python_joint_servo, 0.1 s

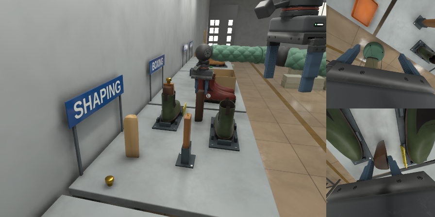R joints 103 89 -99 102 91 -94 -50, 614 -714 174, 0 0 -100, 89 -46 0, 41. L joints 113 28 -87 107 -67 97 -98, 641 -27 401, 0 0 -100, 0 -100 0, 110. Torso joints 577. Camera 950 390 502, -11 -93 -35, -99 11 0
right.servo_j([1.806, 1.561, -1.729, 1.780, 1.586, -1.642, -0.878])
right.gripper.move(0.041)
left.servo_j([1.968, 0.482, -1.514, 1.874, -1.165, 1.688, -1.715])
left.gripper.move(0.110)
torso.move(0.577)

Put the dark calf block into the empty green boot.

right.servo_j([1.818, 1.559, -1.705, 1.781, 1.593, -1.677, -0.875])
right.gripper.move(0.029)
left.servo_j([1.969, 0.484, -1.513, 1.876, -1.164, 1.688, -1.715])
